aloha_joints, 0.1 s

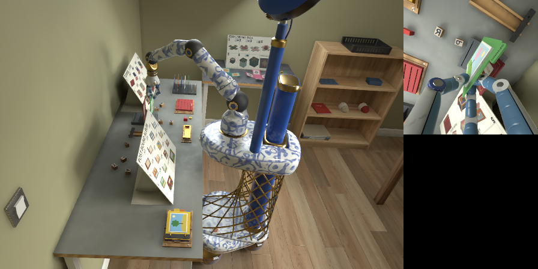R joints 19 46 -8 75 8 59 -36, 583 -226 180, 3 1 -100, 99 13 3, 0, tips 0 -11 146, 6 4 145, -5 4 146. Torso joints 593. Base. Camera 67 1292 1060, 10 -80 -59, -98 -17 7
[0.326, 0.802, -0.147, 1.301, 0.141, 1.028, -0.627, 0.00, 0.000, -0.011, 0.146, 0.006, 0.004, 0.145, -0.005, 0.004, 0.146, 0.593, 0.000, 0.000, 0.000]

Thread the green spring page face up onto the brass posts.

[0.243, 0.724, -0.190, 1.396, 0.105, 1.129, -0.499, 0.12, 0.000, 0.010, 0.133, -0.016, -0.010, 0.127, 0.018, -0.011, 0.127, 0.593, 0.000, 0.000, 0.000]
